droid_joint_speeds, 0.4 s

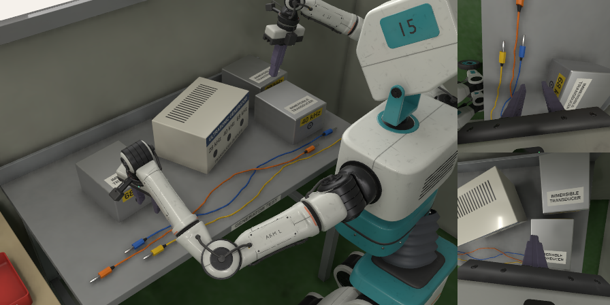R joints 106 20 -77 58 -84 103 -126, 584 -120 1066, 11 15 -98, -19 -97 -17, 0. L joints 48 68 -17 84 -98 104 -66, 484 486 943, 26 -21 -94, 93 32 18, 44. Torso joints 287. Base. Camera -346 981 1919, 55 -53 -64, -69 -72 0

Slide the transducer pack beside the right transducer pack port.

[-0.04, -0.17, -0.17, -0.07, -0.30, -0.21, -0.45, 1.00, 0.61, 0.04, -0.84, 0.10, -0.27, 0.19, -0.16, 0.66, 0.003, 0.000, 0.000, 0.000]
